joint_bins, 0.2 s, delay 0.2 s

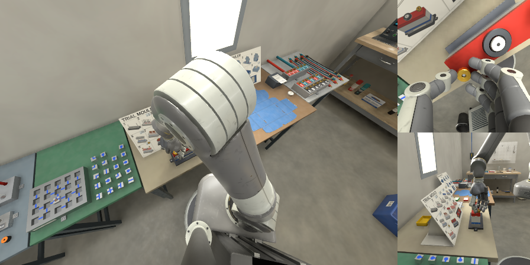R joints -74 24 -19 126 5 37 125, 288 357 138, 0 0 -100, 0 -100 0, 26, tips 0 -25 176, 30 18 177, 0 24 179, -30 16 176. Torso joints 866. Base. Camera 7 169 860, 51 9 -85, 17 -99 0

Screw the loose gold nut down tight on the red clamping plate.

128 128 128 128 128 128 128 69 128 122 128 128 134 129 128 131 128 128 135 129 128 128 128 128
